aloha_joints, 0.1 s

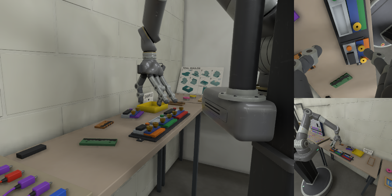R joints -97 41 -66 114 27 68 126, 397 335 932, -2 -2 -100, -74 -68 2, 94, tips 0 -60 176, 30 119 162, 0 58 178, -30 125 157. Torso joints 738. Base. Camera -469 363 1085, 99 -2 -17, -2 -100 1
[-1.690, 0.723, -1.158, 1.996, 0.471, 1.179, 2.207, 0.62, 0.000, -0.060, 0.176, 0.030, 0.119, 0.162, 0.000, 0.058, 0.178, -0.030, 0.125, 0.157, 0.738, 0.000, 0.000, 0.000]

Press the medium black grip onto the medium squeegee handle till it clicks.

[-1.691, 0.722, -1.159, 1.997, 0.472, 1.178, 2.207, 0.62, 0.000, -0.060, 0.176, 0.030, 0.124, 0.156, 0.000, 0.058, 0.178, -0.030, 0.124, 0.157, 0.738, 0.000, 0.000, 0.123]
